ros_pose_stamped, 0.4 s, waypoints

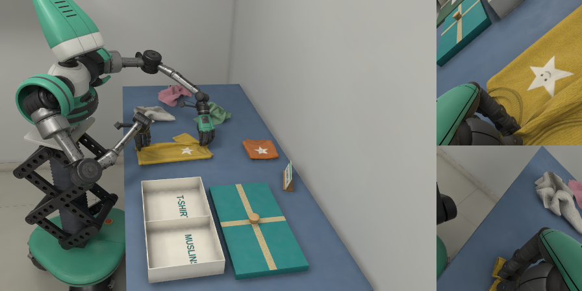R 297 84 17, 1 0 -100, -39 92 0, 0, tips 15 38 125, 21 53 126, 5 53 126, -13 47 122, -28 49 109. L 573 198 16, -1 0 -100, -39 92 1, 0, tips 16 -37 125, 21 -52 126, 7 -52 125, -13 -47 122, -28 -49 110. Base. Camera 823 -1391 990, -9 85 -52, 99 15 7
right_pose: {position: {x: 0.2968, y: 0.0836, z: 0.0168}, orientation: {x: -0.199, y: 0.980, z: 0.001, w: 0.006}}
right_gripper: {position: 0.0004}
right_thumb: {thumb_x: 0.0146, thumb_y: 0.0375, thumb_z: 0.1254}
right_index: {index_x: 0.0208, index_y: 0.0531, index_z: 0.1264}
right_middle: {middle_x: 0.0053, middle_y: 0.0529, middle_z: 0.1264}
right_ring: {ring_x: -0.0126, ring_y: 0.0471, ring_z: 0.1221}
right_little: {little_x: -0.0281, little_y: 0.0489, little_z: 0.1092}
left_pose: {position: {x: 0.5735, y: 0.1979, z: 0.0161}, orientation: {x: 0.202, y: -0.979, z: -0.003, w: 0.004}}
left_gripper: {position: 0.0000}
left_thumb: {thumb_x: 0.0161, thumb_y: -0.0372, thumb_z: 0.1251}
left_index: {index_x: 0.0213, index_y: -0.0520, index_z: 0.1262}
left_middle: {middle_x: 0.0067, middle_y: -0.0519, middle_z: 0.1255}
left_ring: {ring_x: -0.0128, ring_y: -0.0474, ring_z: 0.1215}
left_little: {little_x: -0.0280, little_y: -0.0492, little_z: 0.1095}
base: {forward: 0.0000, left: 0.0000, turn_left: 0.000}

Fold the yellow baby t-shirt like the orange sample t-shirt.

right_pose: {position: {x: 0.2970, y: 0.0810, z: 0.0240}, orientation: {x: -0.200, y: 0.980, z: 0.002, w: 0.000}}
right_gripper: {position: 0.0000}
right_thumb: {thumb_x: 0.0212, thumb_y: 0.0825, thumb_z: 0.0996}
right_index: {index_x: 0.0188, index_y: 0.0265, index_z: 0.1133}
right_middle: {middle_x: 0.0046, middle_y: 0.0388, middle_z: 0.1191}
right_ring: {ring_x: -0.0125, ring_y: 0.0475, ring_z: 0.1219}
right_little: {little_x: -0.0280, little_y: 0.0488, little_z: 0.1092}
left_pose: {position: {x: 0.5748, y: 0.1964, z: 0.0221}, orientation: {x: 0.201, y: -0.979, z: -0.004, w: 0.005}}
left_thumb: {thumb_x: 0.0210, thumb_y: -0.0813, thumb_z: 0.1001}
left_index: {index_x: 0.0181, index_y: -0.0248, index_z: 0.1121}
left_middle: {middle_x: 0.0052, middle_y: -0.0399, middle_z: 0.1193}
left_ring: {ring_x: -0.0128, ring_y: -0.0473, ring_z: 0.1215}
left_little: {little_x: -0.0279, little_y: -0.0491, little_z: 0.1095}
base: {forward: 0.0000, left: -0.0002, turn_left: 0.000}
